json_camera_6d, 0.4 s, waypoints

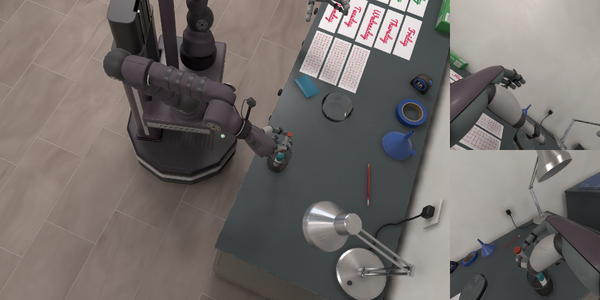R 198 -41 1321, 74 -11 67, 43 83 -34, 1, tips 15 29 139, 15 54 140, 7 36 66, -9 37 57, -23 35 52. L 365 -489 1489, 15 92 -35, -96 22 17, 114, tips 15 24 137, 21 -109 141, 4 -109 141, -13 -110 136, -28 -111 118. Camera 2271, 6 -38 -92
{"right": {"position": [0.198, -0.041, 1.321], "rotation": [0.517, -0.543, -0.662, 0.433, 0.833, -0.344], "gripper": 0.001, "thumb": [0.015, 0.029, 0.139], "index": [0.015, 0.054, 0.140], "middle": [0.007, 0.036, 0.066], "ring": [-0.009, 0.037, 0.057], "little": [-0.023, 0.035, 0.052]}, "left": {"position": [0.365, -0.489, 1.489], "rotation": [-0.235, -0.315, -0.919, -0.961, 0.218, 0.171], "gripper": 0.114, "thumb": [0.015, 0.024, 0.137], "index": [0.021, -0.109, 0.141], "middle": [0.004, -0.109, 0.141], "ring": [-0.013, -0.110, 0.136], "little": [-0.028, -0.111, 0.118]}}

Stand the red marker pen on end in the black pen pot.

{"right": {"position": [0.205, -0.051, 1.330], "rotation": [0.508, -0.504, -0.699, 0.405, 0.856, -0.323], "gripper": 0.000, "thumb": [0.016, 0.047, 0.134], "index": [0.017, 0.038, 0.133], "middle": [0.007, 0.036, 0.067], "ring": [-0.009, 0.037, 0.057], "little": [-0.023, 0.035, 0.052]}, "left": {"position": [0.366, -0.488, 1.489], "rotation": [-0.236, -0.315, -0.919, -0.961, 0.218, 0.172], "gripper": 0.114, "thumb": [0.015, 0.024, 0.137], "index": [0.021, -0.109, 0.141], "middle": [0.004, -0.109, 0.141], "ring": [-0.013, -0.110, 0.136], "little": [-0.028, -0.111, 0.118]}}
